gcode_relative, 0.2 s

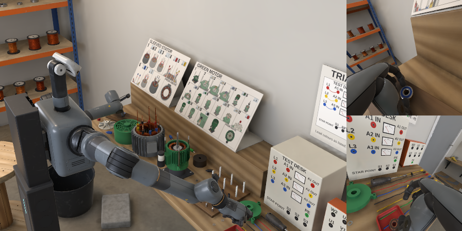R 504 -618 111, 26 21 -94, 62 -79 0, 21, tips 17 20 108, 26 72 109, 6 43 75, -13 40 67. L 575 565 13, 34 -6 -94, -15 -99 0, 14, tips 17 -24 108, 26 -66 109, 6 -44 74, -13 -40 66. Base. Camera -402 -1595 1292, 46 74 -48, 85 -53 0

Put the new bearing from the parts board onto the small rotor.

T1 G91 G1 X0.0 Y0.0 Z0.0 A0.0 B0.0 C0.0 S21.0
T2 G91 G1 X0.0 Y-0.1 Z4.7 A0.0 B0.0 C0.0 S0.0
T2 M100 (thumb) 0.1 -1.2 0.0
T2 M100 (index) 0.0 1.0 0.2
T2 M100 (middle) 0.0 0.0 -1.3
T2 M100 (ring) 0.0 0.0 -1.3
